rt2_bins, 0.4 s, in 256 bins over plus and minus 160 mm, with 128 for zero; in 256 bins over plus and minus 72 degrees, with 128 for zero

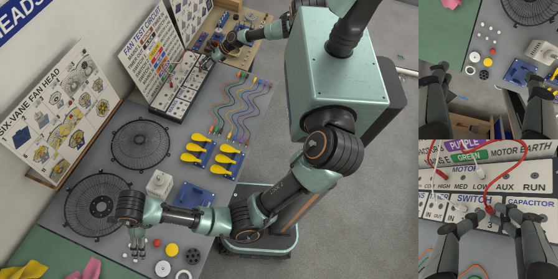R 396 -571 875, 65 8 -75, -14 -97 -22, 10, tips 0 -13 144, 12 19 146, -12 10 145. L 530 340 1080, 0 0 -100, 0 -100 0, 126, tips 0 75 145, 12 -74 147, -12 -74 147. Base. Camera 355 581 2070, -1 -51 -86, -100 -5 5

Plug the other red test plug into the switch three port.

0 128 128 125 128 128 127 237 128 130 129 128 125 129 128 126 129 128 128 128 128 128 128 0 128 128 128 128 128 128 128 128 128 128 128 128
